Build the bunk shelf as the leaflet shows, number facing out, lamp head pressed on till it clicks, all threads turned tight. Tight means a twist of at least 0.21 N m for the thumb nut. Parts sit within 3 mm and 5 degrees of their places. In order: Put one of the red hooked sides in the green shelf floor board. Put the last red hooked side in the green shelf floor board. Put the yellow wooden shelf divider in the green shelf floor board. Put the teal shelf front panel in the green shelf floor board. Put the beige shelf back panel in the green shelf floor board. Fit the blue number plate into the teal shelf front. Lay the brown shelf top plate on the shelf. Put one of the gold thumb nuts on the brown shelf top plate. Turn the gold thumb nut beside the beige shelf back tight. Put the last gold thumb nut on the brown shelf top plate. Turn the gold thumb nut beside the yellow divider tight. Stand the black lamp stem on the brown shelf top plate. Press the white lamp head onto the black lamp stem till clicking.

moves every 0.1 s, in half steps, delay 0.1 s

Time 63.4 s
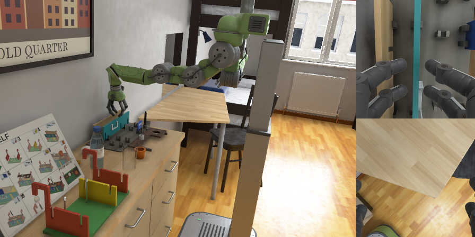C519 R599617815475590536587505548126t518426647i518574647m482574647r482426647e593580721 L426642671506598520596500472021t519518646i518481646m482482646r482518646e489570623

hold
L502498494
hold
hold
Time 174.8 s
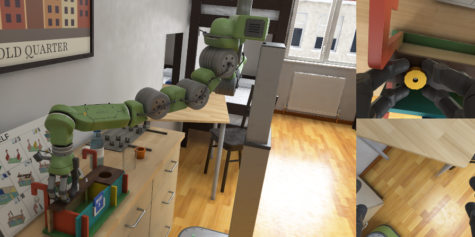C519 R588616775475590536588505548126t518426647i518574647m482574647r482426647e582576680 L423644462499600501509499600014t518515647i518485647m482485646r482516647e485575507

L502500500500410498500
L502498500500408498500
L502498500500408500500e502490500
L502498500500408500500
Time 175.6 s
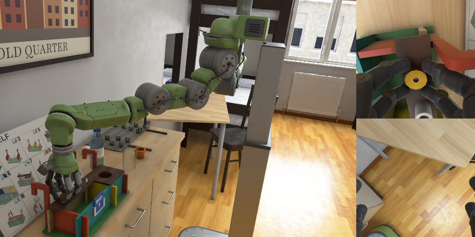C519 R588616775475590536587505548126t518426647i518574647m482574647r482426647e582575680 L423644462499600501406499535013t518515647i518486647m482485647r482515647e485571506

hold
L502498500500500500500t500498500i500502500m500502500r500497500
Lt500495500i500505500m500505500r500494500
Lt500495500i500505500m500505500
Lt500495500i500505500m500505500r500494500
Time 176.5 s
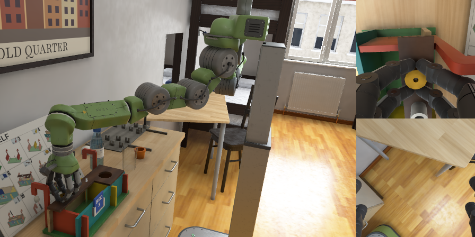C519 R588616775475590536588505548126t518426647i518574647m482574647r482426647e582575680 L423643462499600501406499534000t519507647i518492647m482492647r482508648e485571506

Lt500487492i500519489m500519489r500479488
L502498500t500485492i500522488m500521488r500477487
L502498500500502500500r500477488
L502496500500514500500t499491496i500516492m500516492r500481491
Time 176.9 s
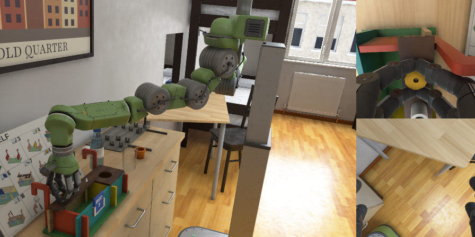C519 R587616775475590536588505548126t518426647i518574647m482574647r482426647e582575680 L423644462500600501406499534000t519502644i518497645m482496645r482505646e485571506

L502496500500532500500t499493497i500513494m500511495r500485493
L502498500500564502500i500514493m500512494r500484492
L502498500500592502500t499492496i500515492
L502498500500606502500t499491496i500516492m500514493r500483491
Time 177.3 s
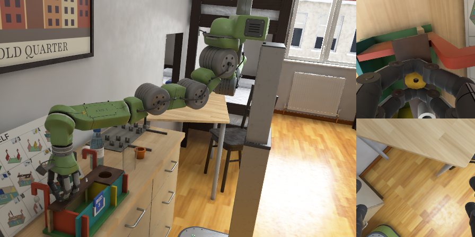C519 R588616775475590536587505548126t518426647i518574647m482574647r482426647e582575680 L423644462499600501423499564000t519502644i518496645m482498644r482504646e485572506

L502498500500610500500t499490495i500518490m500516491r500480489
L502498500500610500500t499489494i500520489m500517490r500478488
L502498500500606502500t499488494m500518490
L502498500500570502500
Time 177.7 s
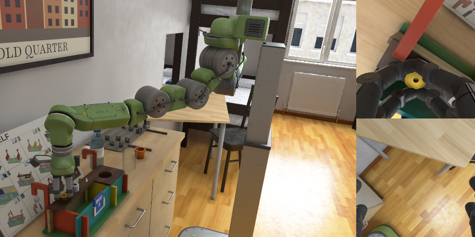C519 R587616775475590536587505548126t518426647i518574647m482574647r482426647e582575680 L423644462500600501482499598000t519502645i518496645m482498644r482504646e485574506

L504498500500528500500
Li500521488
Lt499493496i500515492m500512494r500483491
Lt499492496i500516492m500513494
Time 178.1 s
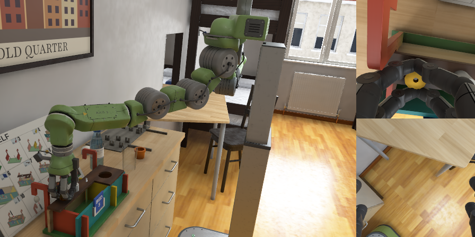C519 R587616775475590536588505548126t518426647i518574647m482574647r482426647e582575680 L423644462500600501514499599000t519502645i518496646m482498645r482504646e485575506

Lt499496498i500511495m500508496r500488494
Lt499505500i500500499m500497500r500500498
Lt499512501i500491500m500489501r500509500
Lt499512502i500489501m500488502r500511501
Lt499511502i500489501m500488502r500511501
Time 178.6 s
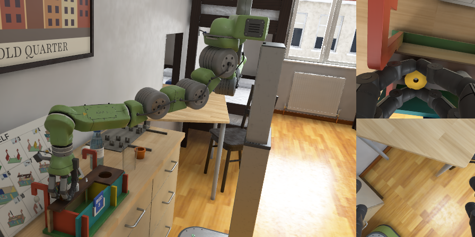C519 R587616775475590536588505548126t518426647i518574647m482574647r482426647e582575680 L423644462500600501513499599001t519509645i518492645m482492645r482508646e485575506

Lt500505501i500492501m500494501r500506501
Lt500501500i500498500m500498500r500501500
L500498500500496500500t500498500i500501500m500501500
L500498500500466500500
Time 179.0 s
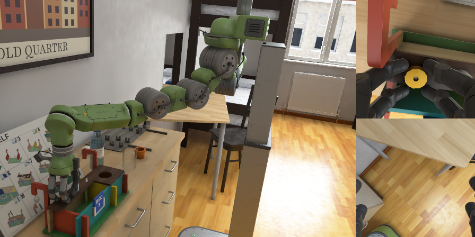C519 R588616775475590536587505548126t518426647i518574647m482574647r482426647e582575680 L423644462500600501512499599015t518516647i518484646m482485646r482515647e485575506

L502498500500432500500
L502498500500412500500
L502498500500408500500
L502498500500408500500
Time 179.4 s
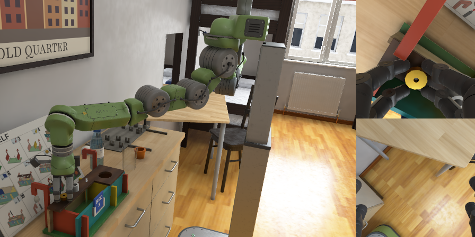C519 R587616775475590536587505548126t518426647i518574647m482574647r482426647e582575680 L423644462500600501464499593013t518514647i518485646m482485646r482515647e485573506

L502498502500408500500
L502498500500408498500
L502500500500412498500
L502498500500442500500
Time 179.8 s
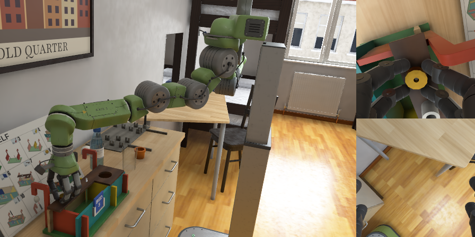C519 R588616775475590536587505548126t518426647i518574647m482574647r482426647e582575680 L423644462500600501410499543013t518514647i518485646m482485646r482515647e484568506

hold
L502498500500496500500
L502498500
hold
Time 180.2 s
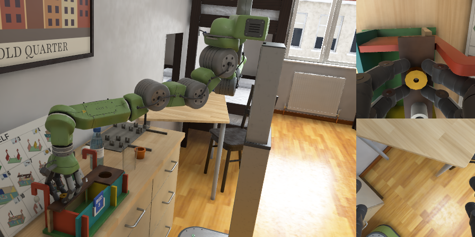C519 R588616775475590536587505548126t518426647i518574647m482574647r482426647e582575680 L423644462500600501406499533013t518514647i518485646m482485646r482515647e484567506

Lt500497500i500502500m500502500r500498500
Lt500495500i500504500m500504500r500495500
Lt500495500i500504500m500505500
Lt500494500i500504500m500505500r500495500
Lt500500499i500505500m500505500r500495500
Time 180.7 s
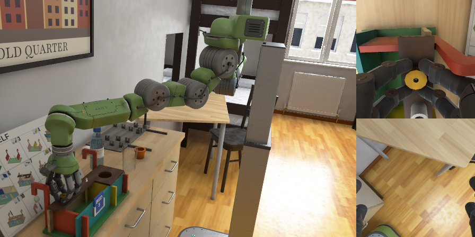C519 R587616775475590536587505548126t518426647i518574647m482574647r482426647e582575680 L423644462500600501406499534005t518510647i518489646m482489647r482511647e484567506

Lm500501500r500495500
Li500505500r500500499
Lt500497499i500503499m500504498r500496498
Lt500491497i500511495m500513495r500487494
Lt500487495i500515492m500518492r500482492
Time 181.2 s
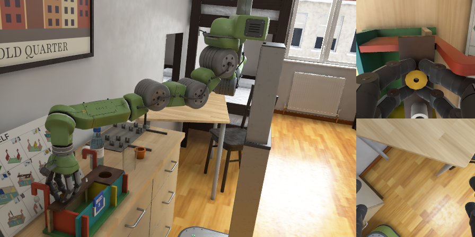C519 R588616775475590536587505548126t518426647i518574647m482574647r482426647e582575680 L423644462500600501406499534001t519510646i518493647m482492646r482509647e484567506

L502498500500504500500m500515493
L502498500500534500500i500514493
L502496500500570502500
L502496500500588502500
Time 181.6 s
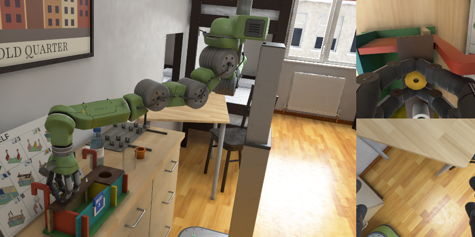C519 R587616775475590536587505548126t518426647i518574647m482574647r482426647e582575680 L423644462500600501410500543000t519506645i518494646m482495645r482507646e484568506

L502498500500592502500i500515492m500514493r500483492
L502498500500592502500t500490495i500517491m500517491r500481490
L502496500500592502500t500488494i500519489m500519490r500479489
L502496500500592500500i500520489m500520489r500478488
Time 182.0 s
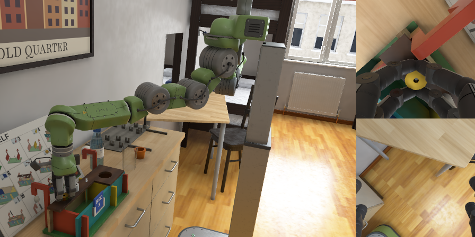C519 R588616775475590536587505548126t518426647i518574647m482574647r482426647e582575680 L423644462499600501463499593000t519506645i518494646m482495645r482506646e485571506

L502496500498588500500t499487494
L502496502500558502500
L504496502500524502500t499490495i500518491m500517491r500480490
Lt500492496i500515493m500513493r500484492e500530500
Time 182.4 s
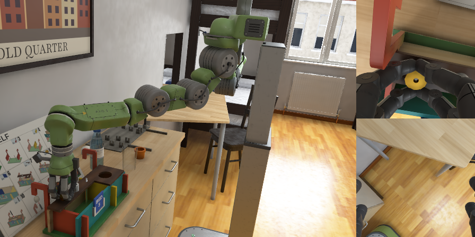C519 R587616775475590536587505548126t518426647i518574647m482574647r482426647e582575680 L423644462499600501513499599000t519505645i518494646m482496645r482506646e485573506

Le498528500
Le498522500
Lm500514493e498520500
Le498520500
hold
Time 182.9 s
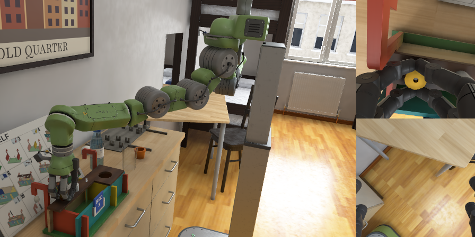C519 R587616775475590536588505548126t518426647i518574647m482574647r482426647e582575680 L423644462499600501514499599000t519505645i518494646m482495645r482506646e485574507

Lt499496498i500511495m500509496r500488495
Lt499503500i500501498m500499499r500499498
Lt499508501i500493500m500492501r500507500
Lt500508501i500492500m500491501r500508500
Lt500508501i500491501m500492501r500507501
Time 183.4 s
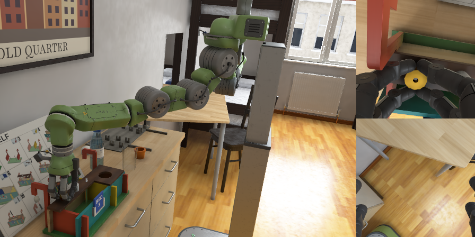C519 R587616775475590536588505548126t518426647i518574647m482574647r482426647e582575680 L423644462499600501514499599006t518512646i518489646m482490646r482511646e485574507

Lt500505501i500495501m500495501
Lt500501500i500499500m500498500
L500500500500496500500i500501500
L500500500500466500500
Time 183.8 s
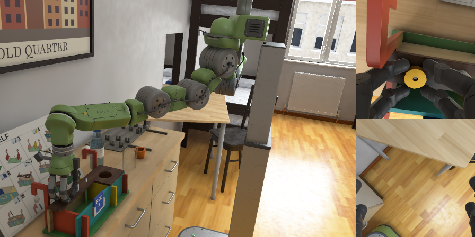C519 R588616775475590536587505548126t518426647i518574647m482574647r482426647e582575680 L423644462499600501513499599015t518516647i518485646m482485646r482515646e485574507

L502498500500430500500t500499500
L504498500500412500500e500500500
L504498500500408498500
L502498500502408498500
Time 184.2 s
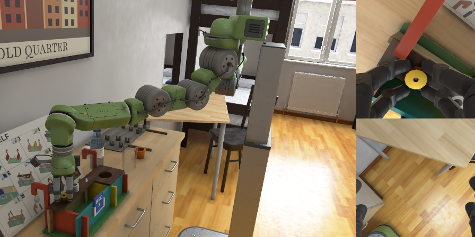C519 R588616775475590536588505548126t518426647i518574647m482574647r482426647e582576680 L423644462500600501464499593013t518514646i518486646m482485646r482515646e485573507

L500496500500408500500
L502500500500408500500
L502500500500414500500
L502498500500442500500
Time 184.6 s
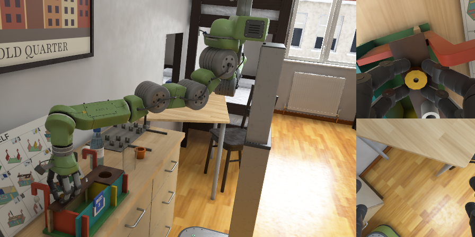C519 R588616775475590536588505548126t518426647i518574647m482574647r482426647e582576680 L423644462500600501413499550013t518514647i518486646m482485646r482515646e485569506

hold
L502498500500496500500
hold
Lt500498500i500502500m500501500r500498500
Lt500495500i500504500m500504500r500495500
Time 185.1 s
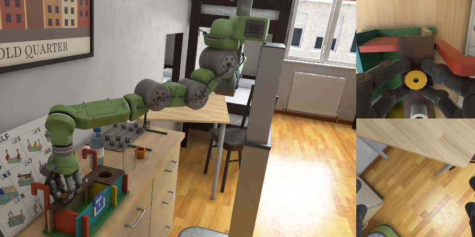C519 R588616775475590536587505548126t518426647i518574647m482574647r482426647e582576680 L423644462500600501406499533013t518514647i518486646m482485646r482515646e484568506

Li500505500
Lt500495500i500505500m500504500r500495500
Lt500499500i500505500m500504500r500495500
Lt500501500i500505500m500504500r500495500
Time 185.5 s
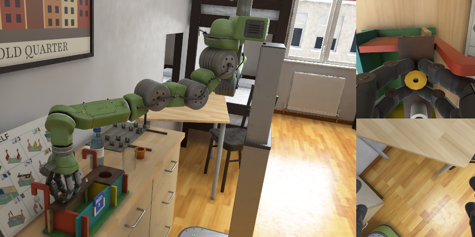C519 R588616775475590536588505548126t518426647i518574647m482574647r482426647e582576680 L423644462499600501406499534003t519510647i518490647m482489646r482510647e484568506

Lt500499499i500501499m500501499r500498499
Lt500492497i500508496m500508496r500491495
Lt500487494i500515492m500514493r500484491
Lt500488495i500516492m500515493r500484492
L502496500500504500500
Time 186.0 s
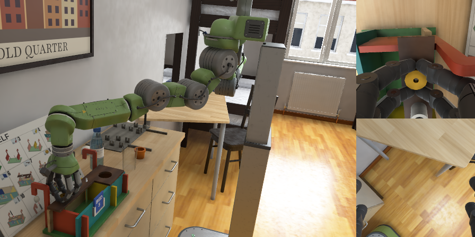C519 R587616775475590536588505548126t518426647i518574647m482574647r482426647e582576680 L423644462500600501406499534000t519506645i518494645m482494644r482507645e484568506

L502496500500534500500
L502496500500570502500
L502496500500588502500r500485493
L502496500500592502500t500491495i500516492m500513494r500484492
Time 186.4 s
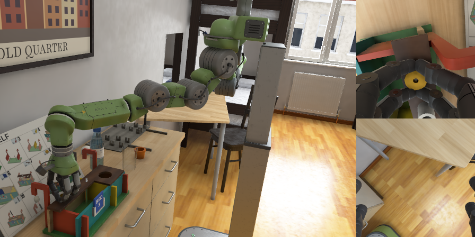C519 R587616775475590536587505548126t518426647i518574647m482574647r482426647e582576680 L423644462500600501422499563000t519505645i518494645m482495644r482507645e485569506

L502496500500592502500t500489495i500518491m500515493r500482491
L502496500500592500500t499488493i500520489m500517491r500480489
L502496500498592500500
L502496500500588502500t499487494i500521489r500479489
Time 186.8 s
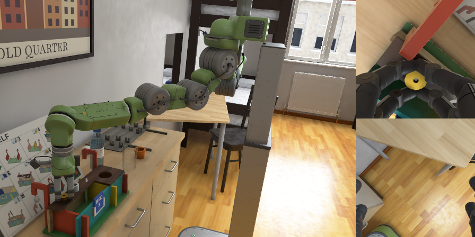C519 R587616775475590536587505548126t518426647i518574647m482574647r482426647e582576680 L423644462500600501471499596000t519505645i518494645m482495644r482506645e485571506

L504496500500558502500
L504496500500524500500
hold
L502496500500500500500t500487493m500517491
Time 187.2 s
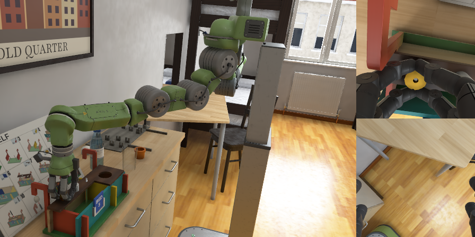C519 R587616775475590536588505548126t518426647i518574647m482574647r482426647e582576680 L423644462500600501514499599000t519504645i518494646m482495644r482506645e485573506

hold
Lt500492495i500516492m500512494r500485492
Lt500501499i500503498m500501499r500497498
Lt499509501i500493501m500492502r500507501
Lt499509501i500492501m500491502r500508501
Li500492501m500491502r500508501
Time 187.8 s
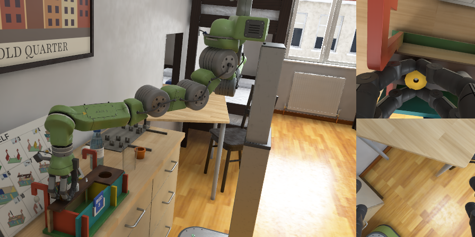C519 R587616775475590536587505548126t518426647i518574647m482574647r482426647e582576680 L423644462500600501514499599002t519510646i518491646m482492645r482510646e485573506

Lt500504501m500494502r500504501
Li500498500m500498500r500501500
L502500500500496500500t500500501
L502500500500466500500t500499500i500501500e504504500
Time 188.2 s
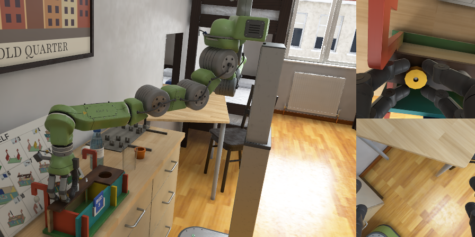C519 R588616775475590536587505548126t518426647i518574647m482574647r482426647e582576680 L423644462500600501514499599014t518515647i518485647m482485647r482515647e485573506

L502498500500430500500e504504500
L504498500500412500500
L502498500500408500500
L502500500500408500500
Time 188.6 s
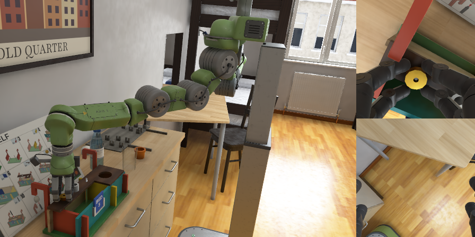C519 R588616775475590536587505548126t518426647i518574647m482574647r482426647e582576680 L423644462499600501464499593012t518514647i518486647m482486646r482515647e485572506

L502498500500408500500
L502498500502408498500
L502498500502412498500
L502498500500442500500
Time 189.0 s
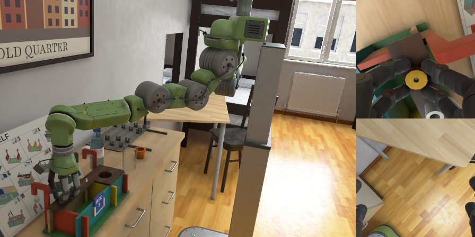C519 R588616775475590536588505548126t518426647i518574647m482574647r482426647e582576680 L423644462500600501418499557012t518514647i518486647m482486646r482515647e484568506

hold
hold
hold
Lt500495500i500505500m500504501r500495500
hold
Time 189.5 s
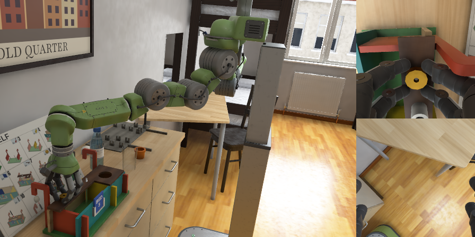C519 R588616775475590536587505548126t518426647i518574647m482574647r482426647e582576680 L423644462500600501406499534012t518514647i518486647m482486646r482515647e484567506

Lt500495500i500505500m500504500r500495500
Lt500499500i500505500m500506500r500495500
Li500505500m500506500r500498500
Li500500499m500506500r500500499
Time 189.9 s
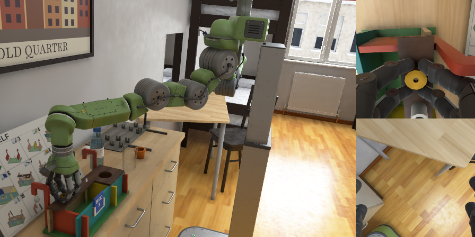C519 R587616775475590536588505548126t518426647i518574647m482574647r482426647e582576680 L423644462500600501406499534003t518510647i518490647m482490647r482510647e484567506

Lt500493497i500508496m500507496r500491496
Lt500486494i500516492m500514492r500482492
Lt500482491i500523488m500520488r500476488
Lm500520488
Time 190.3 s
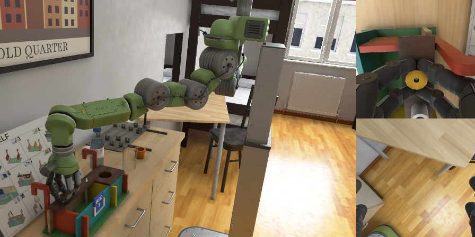C519 R587616775475590536587505548126t518426647i518574647m482574647r482426647e582576680 L423644462500600501406499534000t519506646i518494646m482494646r482506646e484567506

Re500498500 L500496500500516500500i500522488m500520489e500512502
L500496500500552502500r500480489
L500496500500580502500
L500496502500592502500
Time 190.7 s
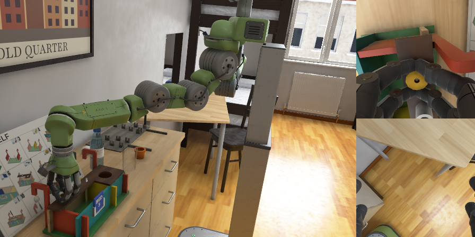C519 R588616775475590536587505548126t518426647i518574647m482574647r482426647e582576680 L423644462499600501417499556000t519505645i518494646m482495645r482505645e485570506

L500496502500594500500
L502496502500592500500
L502496502500592502500
L502496502500592502500
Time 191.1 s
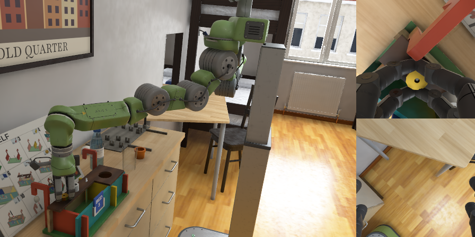C519 R587616775475590537587505548126t518426647i518574647m482574647r482426647e582576680 L423644461500600501471499596000t519505645i518494646m482495645r482505645e485572506

L504496502500576502500
L504496502500540500500
hold
hold
